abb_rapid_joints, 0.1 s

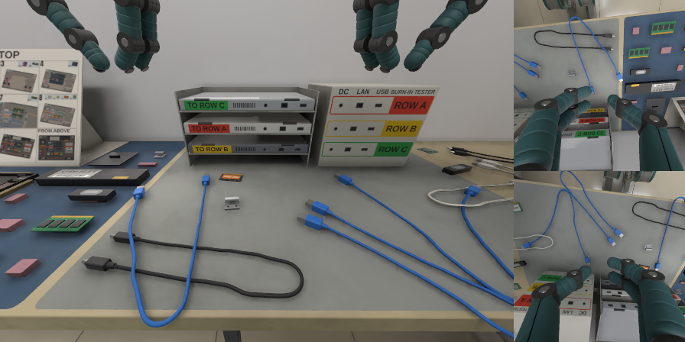R joints 106 69 -62 123 102 -95 -19, 410 -151 222, 10 2 -100, -15 99 0, 23, tips 0 -20 145, 12 19 147, -12 20 147. L joints 103 68 -58 122 101 -97 -19, 413 152 222, 10 -2 -99, 15 99 0, 23, tips 0 21 145, 12 -19 147, -12 -20 147. Torso joints 435. Base. Head 0 29. Camera 195 0 199, 88 0 -48, 0 -100 0
T_ROB_R: MoveAbsJ [106.5,68.9,-62.0,122.7,101.9,-94.9,-19.3], vmax, fine, tool0;
T_ROB_R: g_MoveTo 22.7;
T_ROB_R: Set_thumb [0.0,-20.3,145.2];
T_ROB_R: Set_index [11.5,19.2,146.8];
T_ROB_R: Set_middle [-11.5,19.7,146.5];
T_ROB_L: MoveAbsJ [103.3,68.0,-58.1,122.3,100.6,-97.1,-19.2], vmax, fine, tool0;
T_ROB_L: g_MoveTo 22.8;
T_ROB_L: Set_thumb [0.0,20.5,145.4];
T_ROB_L: Set_index [11.5,-19.2,146.9];
T_ROB_L: Set_middle [-11.5,-19.6,146.8];
Set_torso [435.4];
Set_base [0.0,0.0,0.0];
Set_head [0.0,28.5];

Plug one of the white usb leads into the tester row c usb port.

T_ROB_R: MoveAbsJ [106.5,68.8,-62.0,122.6,101.9,-94.9,-19.3], vmax, fine, tool0;
T_ROB_R: g_MoveTo 41.8;
T_ROB_R: Set_thumb [0.0,-37.3,149.6];
T_ROB_R: Set_index [11.5,35.8,150.3];
T_ROB_R: Set_middle [-11.5,35.7,150.0];
T_ROB_L: g_MoveTo 23.0;
T_ROB_L: Set_thumb [0.0,20.9,145.5];
T_ROB_L: Set_index [11.5,-20.0,147.0];
T_ROB_L: Set_middle [-11.5,-19.5,146.8];
Set_base [0.0,-0.1,0.0];
